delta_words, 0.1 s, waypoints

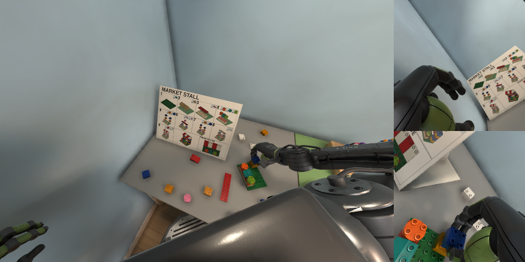R 287 573 296, -1 100 1, -20 -1 98, 25, tips 14 26 124, 24 65 126, 6 67 125, -10 42 56, -22 42 51. L -344 366 -5, 33 64 69, -29 77 -57, 42, tips 15 -18 124, 24 -76 126, 6 -75 125, -10 -40 66, -21 -39 59. Base. Head -19 51. Camera 637, 0 77 63, 100 0 0

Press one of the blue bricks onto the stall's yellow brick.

R down 4 cw 1 close 15t505534486i497481493m499484493r501499501l501499500 L right 1 tipnear 1t500501500i500499500m500500500r500500500l500500499 B500500500 E502500
